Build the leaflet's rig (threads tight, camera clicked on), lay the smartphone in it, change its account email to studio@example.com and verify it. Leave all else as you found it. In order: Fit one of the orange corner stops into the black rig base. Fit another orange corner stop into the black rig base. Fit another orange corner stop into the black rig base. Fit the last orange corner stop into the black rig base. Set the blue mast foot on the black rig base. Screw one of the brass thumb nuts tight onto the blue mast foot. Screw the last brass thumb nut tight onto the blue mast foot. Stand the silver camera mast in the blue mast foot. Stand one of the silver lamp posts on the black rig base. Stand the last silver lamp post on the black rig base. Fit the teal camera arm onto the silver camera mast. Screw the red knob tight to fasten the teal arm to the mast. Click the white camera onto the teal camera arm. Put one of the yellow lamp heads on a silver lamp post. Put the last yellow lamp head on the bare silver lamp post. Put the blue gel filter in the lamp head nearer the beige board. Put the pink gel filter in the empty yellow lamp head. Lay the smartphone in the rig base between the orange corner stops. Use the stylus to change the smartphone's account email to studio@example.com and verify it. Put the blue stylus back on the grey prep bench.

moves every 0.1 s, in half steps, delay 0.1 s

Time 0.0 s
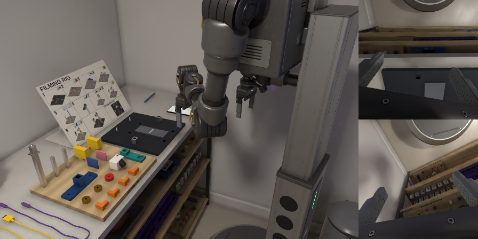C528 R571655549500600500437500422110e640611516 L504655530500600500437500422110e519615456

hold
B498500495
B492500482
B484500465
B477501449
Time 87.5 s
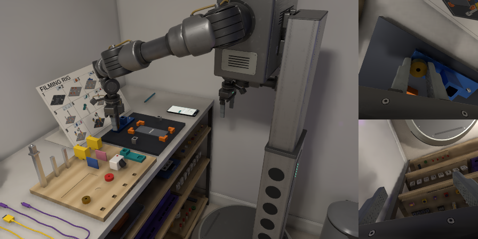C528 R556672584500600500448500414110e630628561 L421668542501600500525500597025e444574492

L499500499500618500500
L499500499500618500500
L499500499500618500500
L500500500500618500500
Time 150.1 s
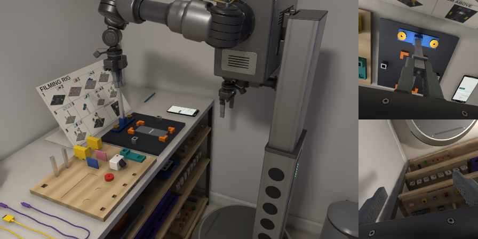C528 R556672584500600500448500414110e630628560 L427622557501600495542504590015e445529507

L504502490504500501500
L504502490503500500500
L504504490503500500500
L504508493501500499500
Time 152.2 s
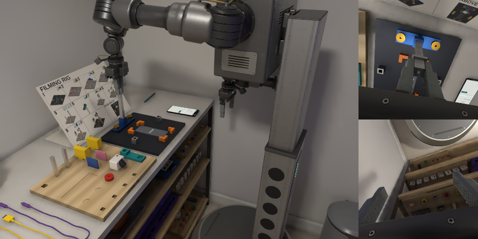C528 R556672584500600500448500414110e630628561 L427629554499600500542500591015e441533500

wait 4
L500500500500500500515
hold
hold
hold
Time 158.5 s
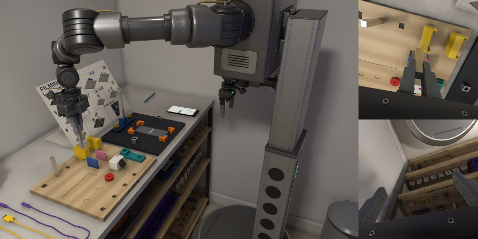C528 R556672584500600500448500415110e630627560 L403637486501600496542503591011e434539445

L599484571494502497500
L599486571493502496500
L599486574493500496500e494492566
L596486571493500496500e497474578
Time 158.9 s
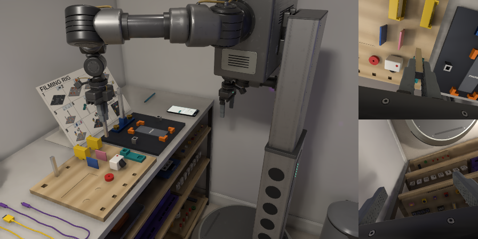C528 R556672584500600500448500414110e630628561 L424634501502600491543507590011e433537453

L592490567494500497500e501476582
L585502560494500497500e504496579
L560532542e503526558
L536556526e503542541
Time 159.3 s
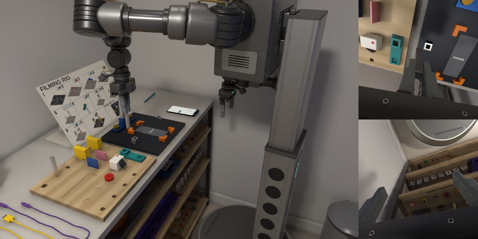C528 R557673584500600500448500414110e630628561 L443634515504599487543510590011e433534470

Re500498500 L517560512500500497500
L506550503
L500528500
hold
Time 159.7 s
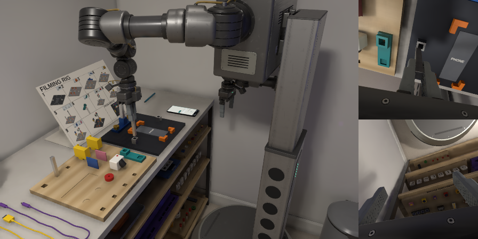C528 R556672584500600500448500414110e630628561 L446645517505599486543510590011e434542476

L500498500
hold
hold
L499504501
L499510501
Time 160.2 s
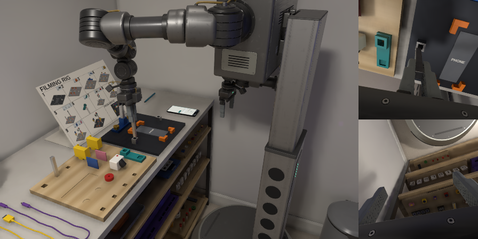C528 R556672584500600500448500414110e630628561 L446646517505599487543510590011e434543476

L500512503501500501500
L501510501
L500508500
L500506500
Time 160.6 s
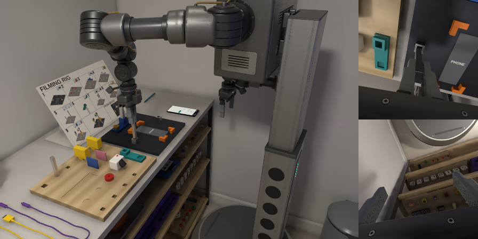C528 R556672584500600500448500414110e630628561 L446648517505599487543509590011e434545477

L499504501
L499502504
L497502508
L497502511
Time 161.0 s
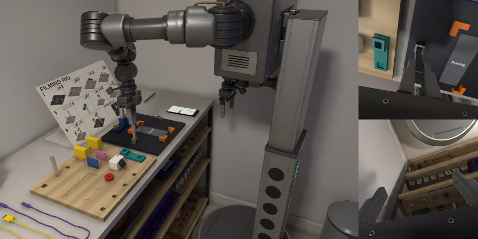C528 R556672584500600500448500414110e630628561 L446648517505599487543510590011e434545477

L497502511
L497502508504500501500
L500502506
L499504501510500504500
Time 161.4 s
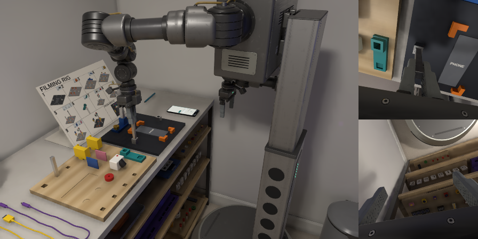C528 R556672584500600500448500414110e630628561 L445649518505599486543511590011e434546479

L500506500513500504500
L500506497513500504500
L501504496511500503500
L501504496510500502500
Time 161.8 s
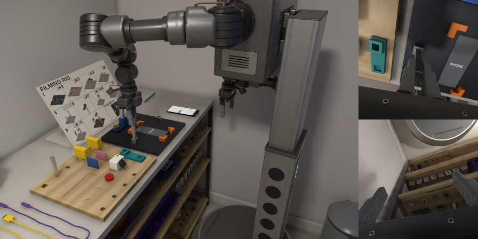C528 R556672584500600500448500414110e630628561 L446650517502600492543507590011e433546474

L503504494508500503500
L504504493508500503500
L503506494
L501508496504500501500
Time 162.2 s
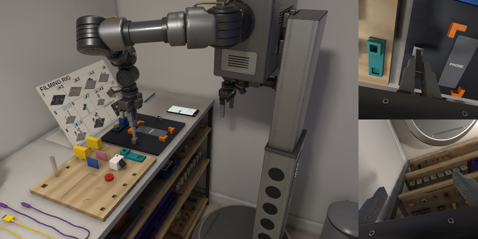C528 R556672584500600500448500415110e630628561 L446651516500600498542501591011e433547468

L503510497
L501510499
L501510499
L501510499
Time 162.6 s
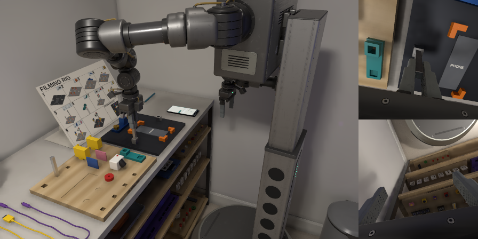C528 R556672584500600500448500415110e630628561 L446653516499600501542500591011e433549467

L501510499
L501508499
L501504499
hold
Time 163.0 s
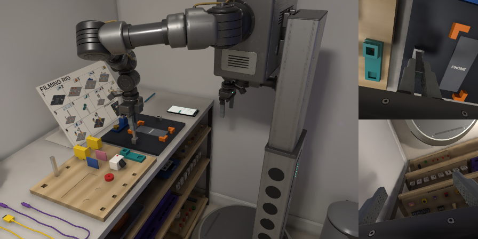C528 R556672584500600500448500414110e630628561 L446654516499600501542500591011e433550467

hold
L500500500500500500500
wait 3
L500500500500500500515
hold
hold
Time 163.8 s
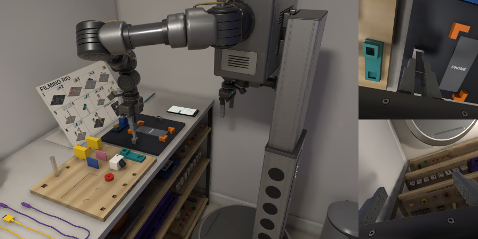C528 R556672584500600500448500414110e630628561 L446654516499600501542500591011e433550467

hold
L500494500
L500474500499500499500
L500454500
